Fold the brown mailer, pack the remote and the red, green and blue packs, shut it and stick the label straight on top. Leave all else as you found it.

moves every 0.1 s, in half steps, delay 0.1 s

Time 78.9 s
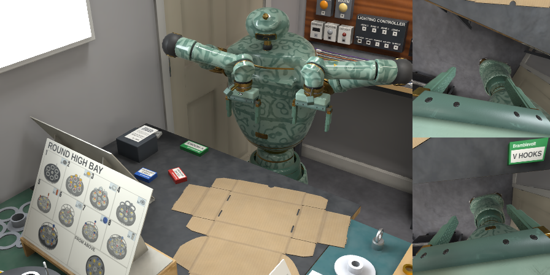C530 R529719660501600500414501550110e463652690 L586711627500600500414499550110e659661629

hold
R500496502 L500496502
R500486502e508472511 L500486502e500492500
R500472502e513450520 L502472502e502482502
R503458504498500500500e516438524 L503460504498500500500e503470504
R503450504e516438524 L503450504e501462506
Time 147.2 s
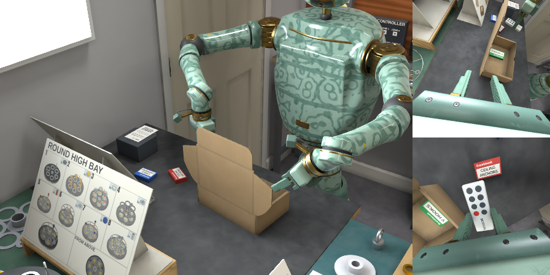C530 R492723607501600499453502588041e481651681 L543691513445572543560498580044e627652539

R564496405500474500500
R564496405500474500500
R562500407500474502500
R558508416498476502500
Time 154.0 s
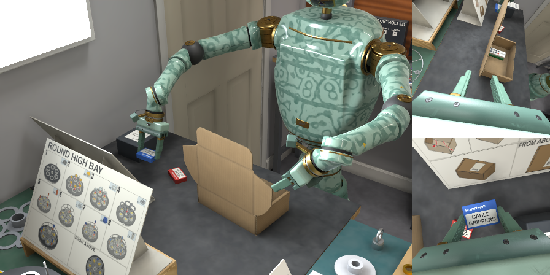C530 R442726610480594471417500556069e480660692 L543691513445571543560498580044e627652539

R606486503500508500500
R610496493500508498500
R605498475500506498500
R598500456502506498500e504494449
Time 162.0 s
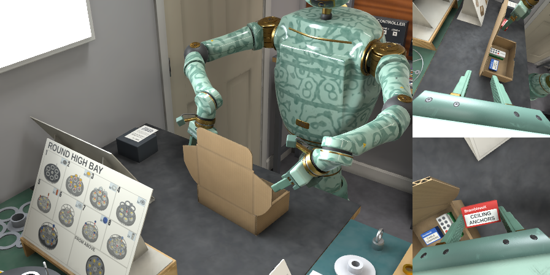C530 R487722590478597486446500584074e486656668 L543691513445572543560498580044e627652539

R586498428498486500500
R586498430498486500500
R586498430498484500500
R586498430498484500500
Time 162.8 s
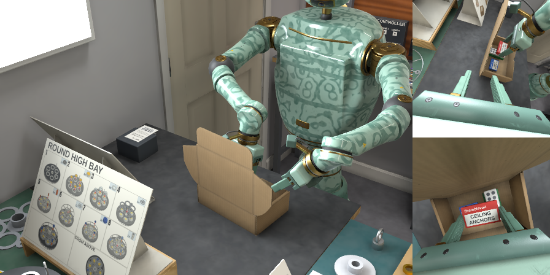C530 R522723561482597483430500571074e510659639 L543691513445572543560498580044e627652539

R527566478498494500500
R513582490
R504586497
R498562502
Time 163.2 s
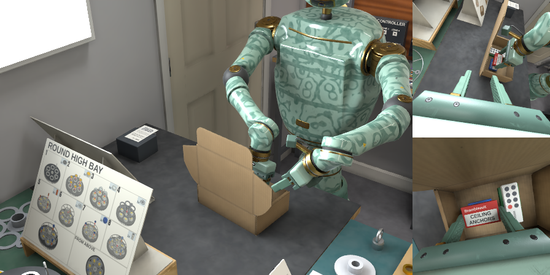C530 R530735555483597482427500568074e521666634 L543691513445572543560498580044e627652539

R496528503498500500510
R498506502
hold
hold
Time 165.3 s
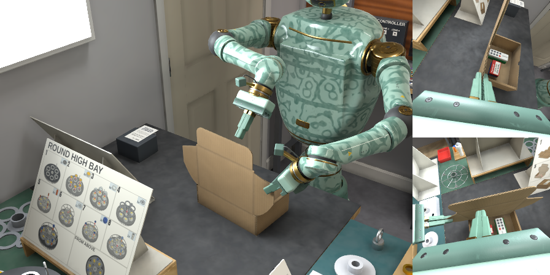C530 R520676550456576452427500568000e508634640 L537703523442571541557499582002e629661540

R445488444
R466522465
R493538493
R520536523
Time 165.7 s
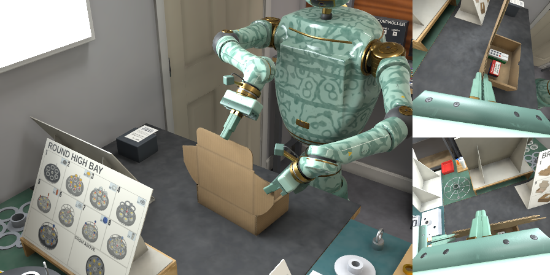C530 R508671540452571449427500568000e512635637 L537703523442571541557499582002e629661540

R537522541498500500500
R546524549
R546536547
R538554538
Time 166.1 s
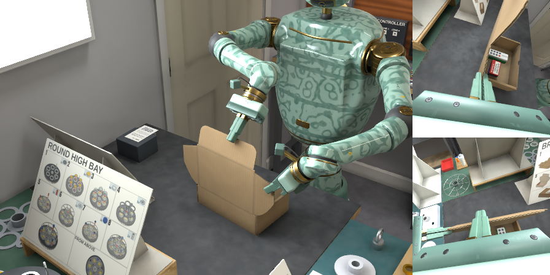C530 R515676547451570447427500568000e508636640 L537703524442571541558500582002e630661540

R529564528
R515570516
R505570505
R493564495502500500500e507528493
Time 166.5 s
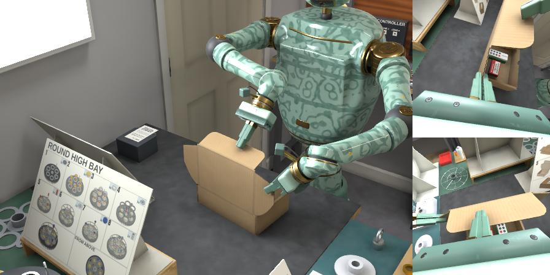C530 R520687552452570447427501568000e506641641 L537703524442571541558500581002e630661540

R488558486e509528493
R488550486
R490546489 L498500500
R491534491
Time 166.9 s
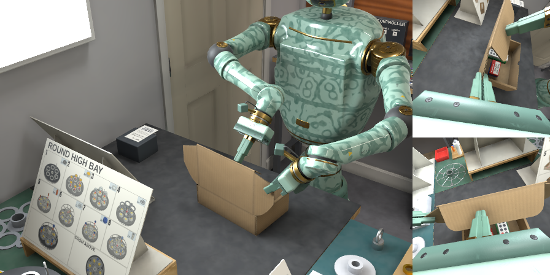C530 R518698550451570448427500568000e507647640 L537703523442571541558499582002e629661540

R489520496
R498498529502498498500
R508480566502494500540
R503474583502484500540
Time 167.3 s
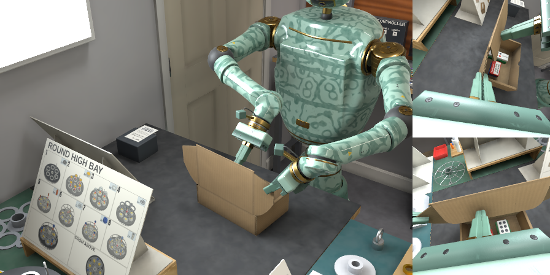C530 R518702551452570447426500568000e506649641 L536703523442571541557499582002e629661540

R492480576502474500529
R475490563502462498500
R466498554502452498500e431498602
R459502551502448498500
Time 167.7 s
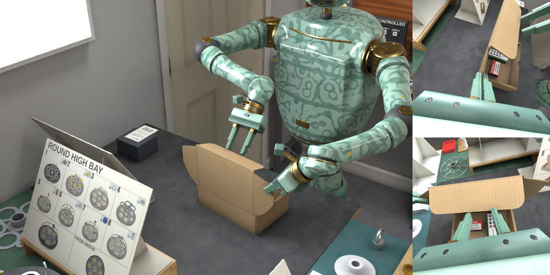C530 R517697566463571440415500553043e492646655 L537703523442571541557499582002e629661540

R459502551502446498500
R460504553502446498500
R460502553502444500500
R459500551502444498500
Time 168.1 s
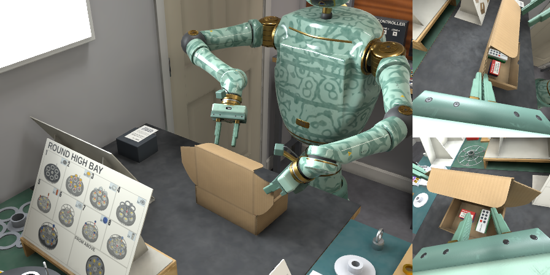C530 R508697577488571431402501518044e481646678 L536703523442571541557499582002e629661540

R457498545500444498500
R446492531500448498500e492504554
R438490520500452498500e496526529
R426488504500452498500
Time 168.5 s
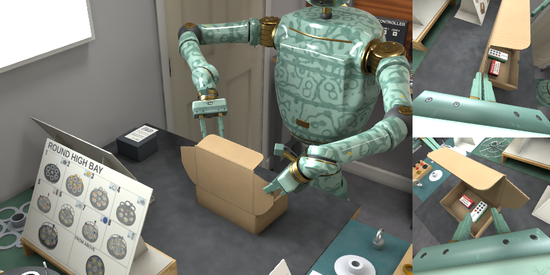C530 R499697586514572432402500480044e478645694 L537703523442571541557499582002e629661540

R414486491500452498500
R414484483500454498500
R418482483498458498500
R435486486498468498500
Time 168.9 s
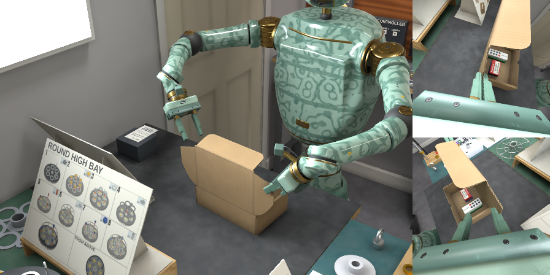C530 R482695585537572441414502449044e479651688 L536703523442571541557499582002e629661540

R468494491498482500500e516512449
Re507510481
R502502500
hold
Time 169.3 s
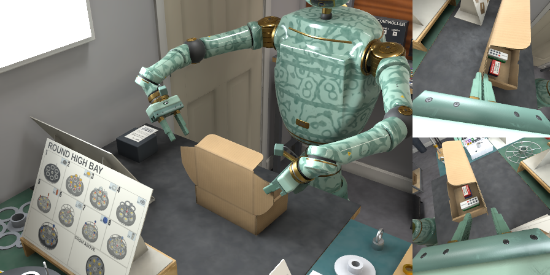C530 R473693583546570446423502436044e482654677 L536703523442571541557499582002e629661540

hold
hold
R512526474500498500500e513526466
R522552450500494500500
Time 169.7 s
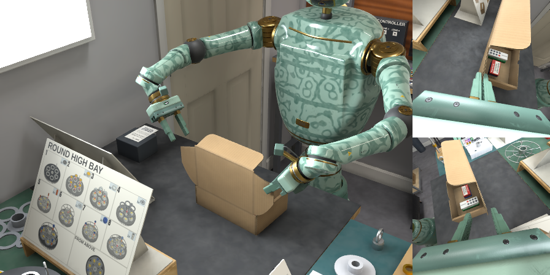C530 R473693583545571446423501437044e482654677 L536703523442571541557499582002e629661540

R529556453
R525532476498498502460
R515514494498500502460
R504504501500500500473
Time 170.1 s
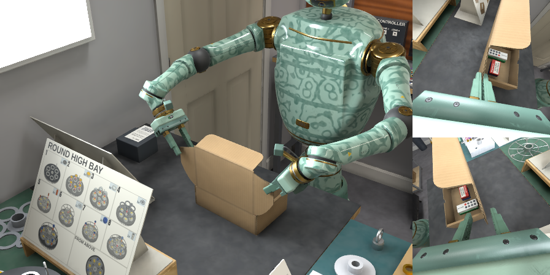C530 R477702575547571447424502434041e486660668 L536703523443571541558499582002e629661540

hold
R504504499500504500500 L500500500500498500500
R511504504500522502500 L501500504500486500500
R520506511500540502500 L506500509498474500500
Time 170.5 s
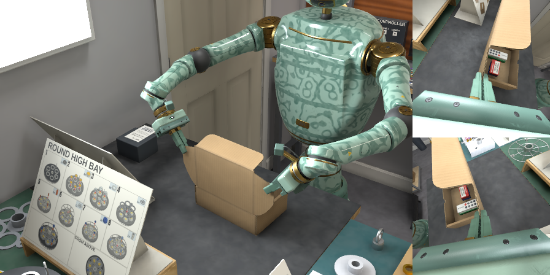C530 R478702575546571446424501435002e486660669 L537703523442571541557499582002e630661540

R524506512500550502500 L506500515498470500500
R526506510500552502500e478476566 L506500515500468500500
R526508508500554500500 L504500515500460500500
R526508508500556502500 L505502519500450500500e554476497
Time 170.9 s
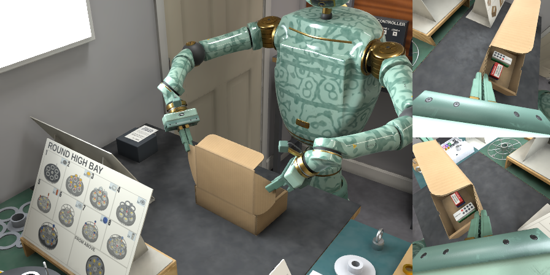C530 R482702577525570433407499464002e480658685 L538703525435571528540500592002e640661539

R530510507498556502500e496484515 L506502523500446500500
R529510504498556500500e502516502 L506502525500444500500
R526510500496558501500 L502502526500444502500
R524510498494558501500 L500502526501446504500
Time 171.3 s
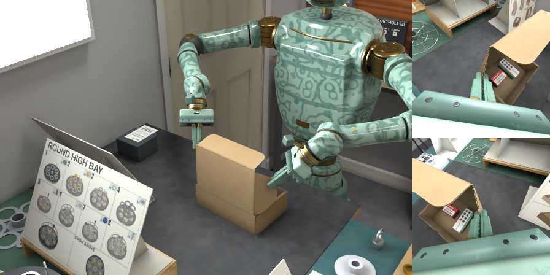C530 R487702579495569428400497504002e479655690 L539704530428570500502502600002e650656538

R524510496492556503500 L498502525499444504500
R524510496492554503500 L496502523499444504500
R524512498489552506500 L493502521499446506500
R525516502483548509500 L493504521497448509500
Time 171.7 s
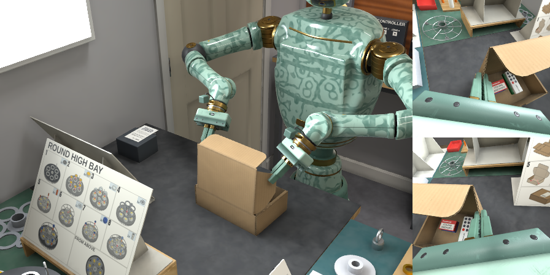C530 R492703579466565432410498543002e482662683 L539704535432567470462503592002e647659539

R526522508476538514500 L496506523496450513500
R527528516471526521500 L498508525492452515500
R526538524468514527500e527568502 L504512526487462522500
R525546528466506530500e526564512 L510516527480472527500e475558522
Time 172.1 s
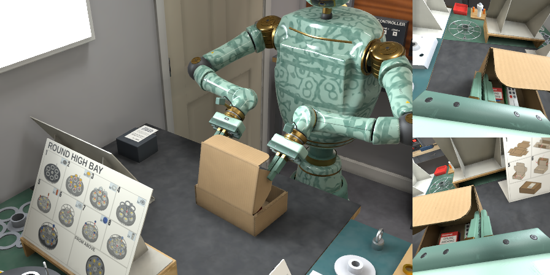C530 R497705580445552435424501565002e487674676 L539705540441561447434502575002e636669541

R524554527465502532500e529562516 L519524527471484533500e498560525
R522556525465500534500e534562511 L525530528465494534500e510560527
R518554523469500531500e535558507 L527538528463498534500e515562530
R513548518474502526500e536552500 L522540527463500534500e509560533
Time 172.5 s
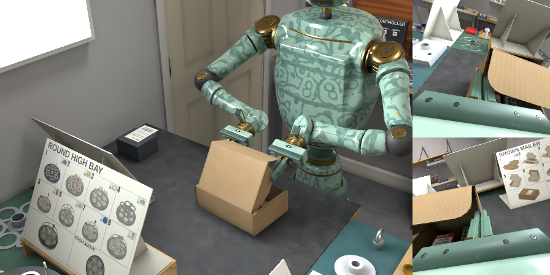C530 R503713586434513426426503567002e493687679 L542711546440533427422499563002e634681546

R508532513486502516500 L518540523465500534500e503554534
R503516508 L513536520468502529500
L508522513478502518500
hold
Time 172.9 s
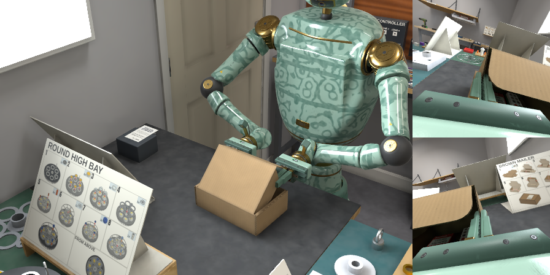C530 R505720588433494426425503567002e498693679 L546719550437500422422497563003e635693553

hold
R500502500502502500500
hold
L500500502
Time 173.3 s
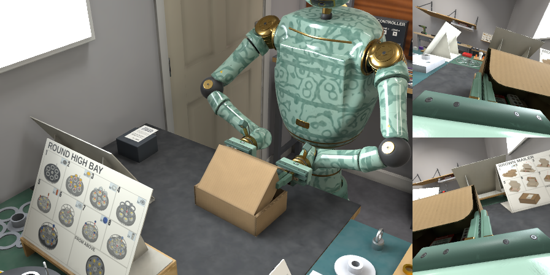C530 R505720588433494426426503567002e498694679 L546720551437495423423498564002e635694554

R498500500 L500500502500500500512
hold
L500500502
hold
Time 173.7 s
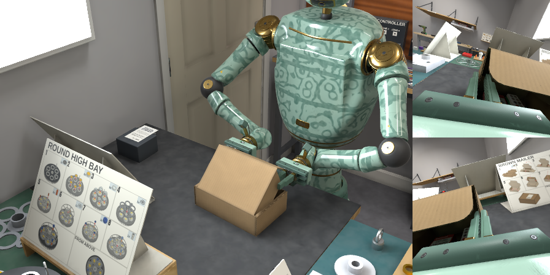C530 R505720588433494426426503567002e498694679 L546720551437495423423497564014e635694554

L503500504
L522502527
L545502543502498498500
L565500516512500488500e553488488
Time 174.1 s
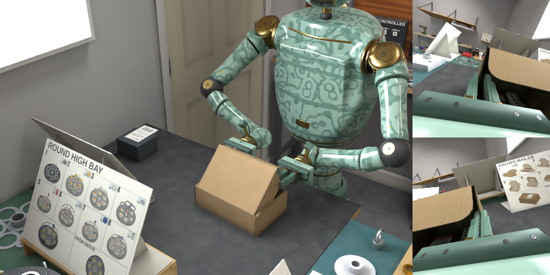C530 R505720588433494426426503567002e498693679 L549721555436495423423498564014e636695555

L566494471523504476500e568442457
L532478446531504467500e550418445
L491462445537500466500e519420452
L468452450539500465500e497422458
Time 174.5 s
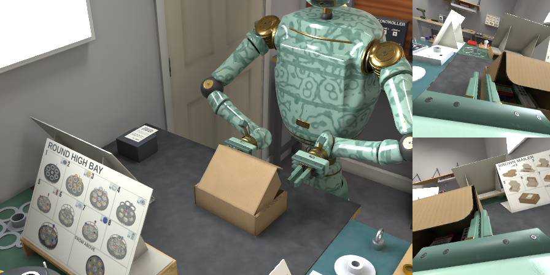C530 R505720588433494426426503567002e498694679 L559718550437520425424500565014e647687549

L466450453541500465500e488422463
L467454457541500465500e479424469
L460460466541500465516
L445480484539500465500
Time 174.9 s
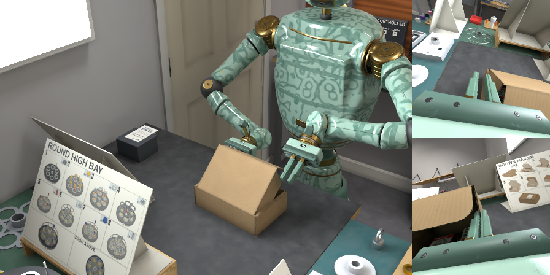C530 R505720588433494426426503567002e498694679 L551708540446554436424500564014e645671542

L430498505539500467500
L418514521537500468500
L414522530538500470500
L410526534536500470500
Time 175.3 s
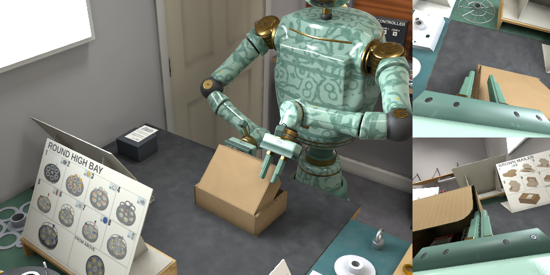C530 R505720588433494426426503567002e498694679 L536709541462580454424500565030e628664541

L415528536536500470500
L441536540532500473500
L474544539527500478500
L496534525516500487500
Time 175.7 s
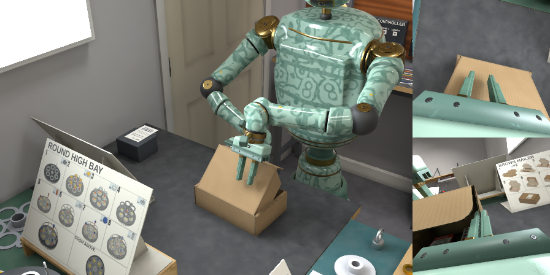C530 R505720588433494426426503567002e498694679 L521715549480595476424500565030e605662548

R500502500500502500512 L502516510
L503506506
R503500504 L505508505
R522500523502500500500
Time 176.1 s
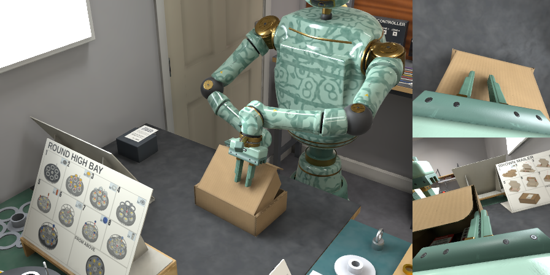C530 R505720588433494426426503567002e498694679 L521718551483597480424500565030e602664551

R534502545506498497500 L505508503
R504500562517496489500e471480549 L505504503
R464492564529496481500e443442562
R462470544538498472500e443428550 L503506504
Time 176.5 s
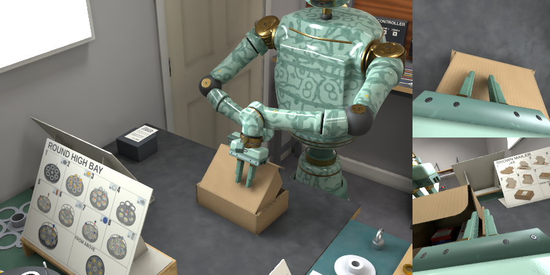C530 R507720598435503424424501565014e496694686 L521719552483597480424500565030e602664551

R489448522543500465500e459438525
R509434509545500463500e470446505 L505506503
R515436508543500465500e476452492
R509458507527500478500
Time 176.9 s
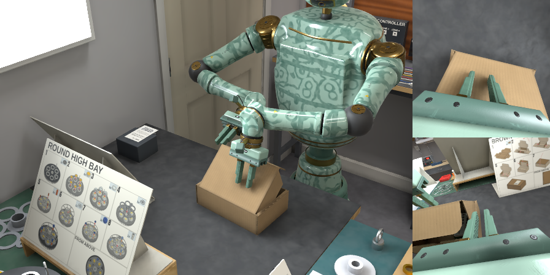C530 R505710603441540430424500565014e487681692 L522719552483597480424500565030e602664551

R505482503511500490500 L502504502
hold
hold
R507498505 L505508503
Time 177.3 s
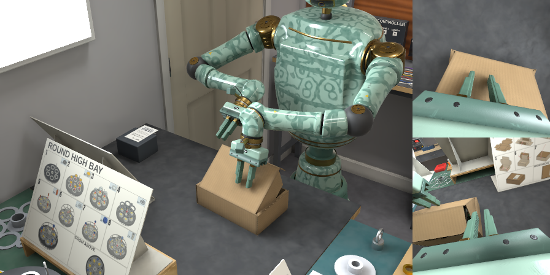C530 R506707603444550434424500565014e485677691 L521719552483597480424500565030e602664551

R517498507502502500500 L507510507
R543502487509502493500 L507510505500502500500
R564506459516500485500e532528420 L505506503
R576508441522500482500e543524398
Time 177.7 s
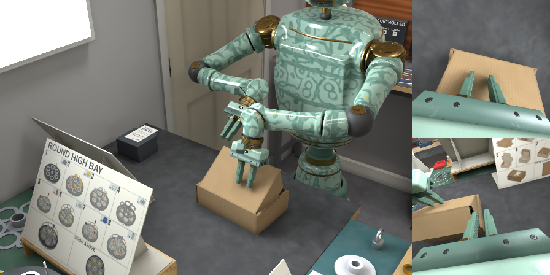C530 R510707603445553436424500565014e487680688 L522720553483596480424500565030e603665550

R575512439522500482500e549520401
R566540443e551524423 L504504501
R550568447e544526446 L505506503
R520576458500500500500e526518474 L507512505
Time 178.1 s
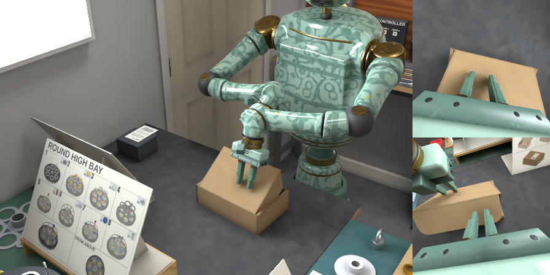C530 R524711591451567444424500565014e496685669 L522721553483596480424500565030e603665551

R493568471e509508494 L507516507
R490550487e501504506 L507516507
R498536500 L505518505
R506524509 L505520505
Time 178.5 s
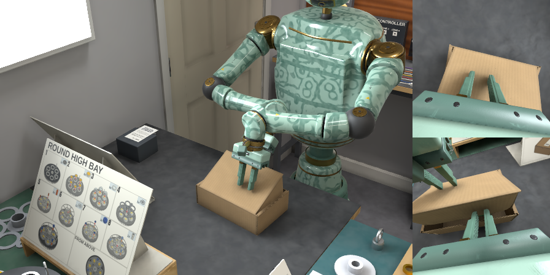C530 R526726585451567444424500565014e500688665 L523723554483596480424500565030e604666551

R508518511 L505520505
R505510507
L502508502
hold
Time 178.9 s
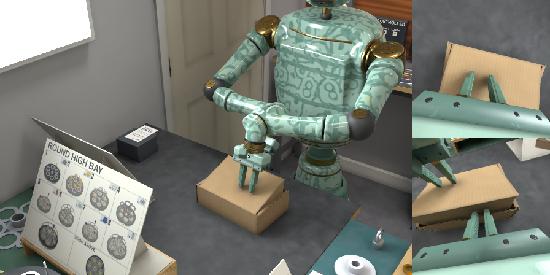C530 R528729586451567444424500565014e501690667 L524726555483597480424500565030e604668551

hold
R495496505500500500516
R473488535503498504500
R449478565503496508500e451476560 L500504500
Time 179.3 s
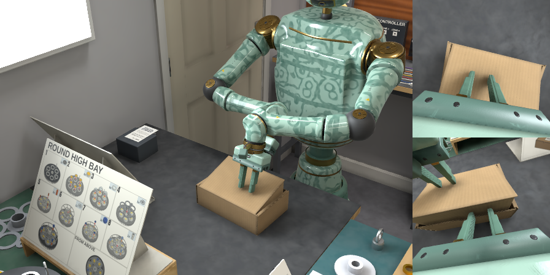C530 R527728587451567444424500565030e501690667 L524726555483597480424500565030e604668551

R434470581506492515500e441464574 L502512502
R428468582512488522500e445456577 L502522502
R425468579515486530500e450452579 L502528502
R423466577516484534500e456446580 L502526500
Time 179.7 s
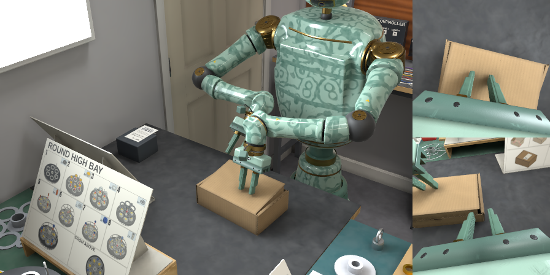C530 R513723603447564444421486559030e490683681 L524728555483597480424500565030e604669551

R421468577518482538500e463444585 L502522500
R421472577518482538500e470442592 L502514500
R421480577518482538500e479444596
R421490577518482538500e490448601 L502504498
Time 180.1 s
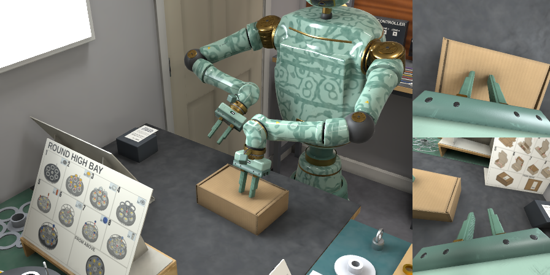C530 R497716619439555443421459545030e482672699 L524731555483596480424500566030e605671552

R421498577518482538500e500452603 L506486489505498495500
R423500579518482538500e510456604 L511466480511498490500
R423502579518482538500e518458602 L515458469514500488500
R423504577516482538500e530470603 L518464463518500483500
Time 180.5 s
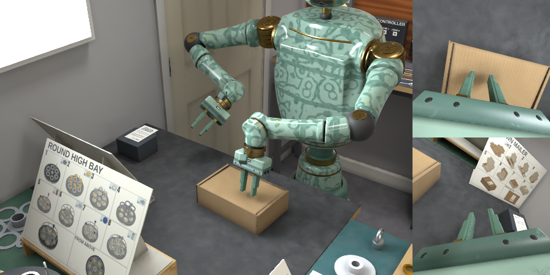C530 R481716635433544441431433528030e482661720 L525727553487598485424500565030e604669551

R423504577516480538500e542478601 L520472458519500481500
R423504579518480540500e548482596 L520478460520500483500
R423502579518480540500 L514488473514500488500
R425504577516480538500
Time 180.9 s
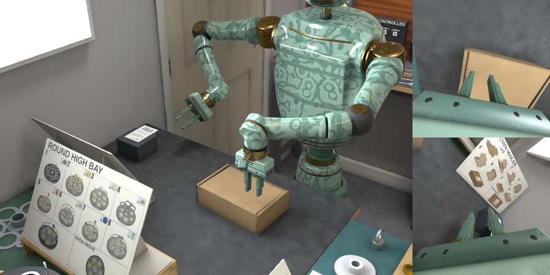C530 R465717651431533436450414510030e490656741 L529722545499600499424500565030e603664550

R425502575516480538500
R427504576516480538500 L500498502
R427502576518480540500
R432504571516482536500
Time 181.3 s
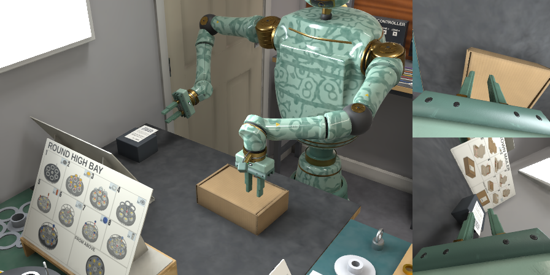C530 R449718667433522430475403493030e497652752 L530721544500600500424500565030e602663551

R456502543510488523500
R482502513504496510500
hold
hold
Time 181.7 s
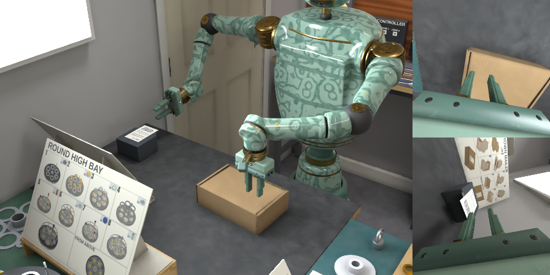C530 R441719674435517426490402486030e498652754 L530721544500600500424500565030e602663551

hold
hold
R496534499
R489566494
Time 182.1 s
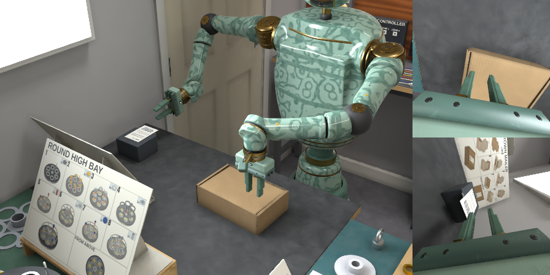C530 R441720674434517426490401486030e498652753 L530721544500600500424500565030e602663551

R476562477
R466534465
R473514470
R487504484
